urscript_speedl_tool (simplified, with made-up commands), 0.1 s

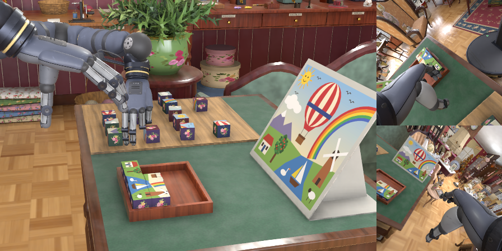R -159 265 773, 20 98 5, 95 -21 24, 96, tips 15 -12 123, 21 106 124, 4 106 125, -13 107 122, -28 104 102. L -139 488 1254, -1 99 13, -3 -13 99, 61, tips 15 -9 124, 24 -85 125, 7 -85 126, -10 -40 66, -21 -39 60. Camera 578, 1 35 94, 100 -2 0

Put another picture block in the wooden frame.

right: speedl(in_tool([0.000, 0.000, 0.000, 0.00, 0.00, 0.00]), a=5)
right: rq_move(0)
right: set_thumb([0.000, 0.000, 0.000])
right: set_index([0.000, 0.000, 0.000])
right: set_middle([0.000, 0.000, 0.000])
right: set_ring([0.000, 0.000, 0.000])
right: set_little([0.000, 0.000, 0.000])
left: speedl(in_tool([0.076, 0.106, 0.014, 0.15, -0.12, 1.35]), a=5)
left: rq_move(94)
left: set_thumb([0.000, 0.000, 0.000])
left: set_index([0.000, 0.000, 0.000])
left: set_middle([0.000, 0.000, 0.000])
left: set_ring([0.000, 0.000, 0.000])
left: set_little([0.000, 0.000, 0.000])
